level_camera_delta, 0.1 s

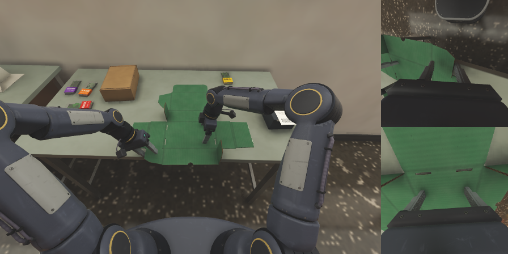R 66 626 494, -17 99 0, 1 0 -100, 100. L -175 613 372, 43 90 0, -90 43 -1, 50. Base. Head 0 50. Camera 1443, 0 77 64, 100 0 0

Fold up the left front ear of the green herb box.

R500512499500501500501 L514479501500500500500 B500500500
